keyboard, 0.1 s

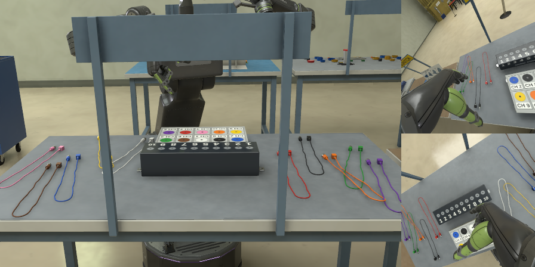R -73 232 1308, 83 54 14, -44 79 -43, 72, tips 15 -12 123, 15 105 124, 6 43 74, -10 40 66, -22 39 60. L 243 185 1526, 0 100 0, -36 0 93, 96, tips 15 12 123, 21 -106 124, 4 -106 125, -13 -107 122, -28 -104 102. Base. Camera 530, -1 31 95, 100 2 0

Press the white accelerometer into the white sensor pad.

R> a5 f10 i5 e7 l2
